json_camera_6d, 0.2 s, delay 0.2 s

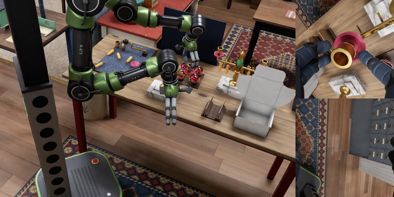R 100 82 1298, 6 100 4, -17 5 -98, 126, tips 0 -75 146, 12 74 147, -12 74 147. L 219 -170 1690, 7 90 43, -43 -36 83, 39, tips 0 29 146, 12 -28 146, -12 -28 147. Base. Camera 1221, 5 -75 -66
{"right": {"position": [0.100, 0.082, 1.298], "rotation": [0.983, -0.050, -0.175, -0.172, 0.054, -0.984], "gripper": 0.126, "thumb": [0.000, -0.075, 0.146], "index": [0.012, 0.074, 0.147], "middle": [-0.012, 0.074, 0.147]}, "left": {"position": [0.219, -0.170, 1.690], "rotation": [-0.902, 0.240, -0.360, -0.427, -0.362, 0.829], "gripper": 0.039, "thumb": [0.000, 0.029, 0.146], "index": [0.012, -0.028, 0.146], "middle": [-0.012, -0.028, 0.147]}, "base": [0.000, 0.000, 0.000]}

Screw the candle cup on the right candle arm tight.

{"right": {"position": [0.100, 0.082, 1.298], "rotation": [0.983, -0.051, -0.175, -0.172, 0.054, -0.984], "gripper": 0.126, "thumb": [0.000, -0.075, 0.146], "index": [0.012, 0.074, 0.147], "middle": [-0.012, 0.074, 0.147]}, "left": {"position": [0.217, -0.169, 1.689], "rotation": [-0.046, 0.659, -0.751, -0.971, 0.147, 0.189], "gripper": 0.039, "thumb": [0.000, 0.029, 0.146], "index": [0.012, -0.027, 0.146], "middle": [-0.012, -0.027, 0.147]}, "base": [0.000, 0.000, 0.000]}
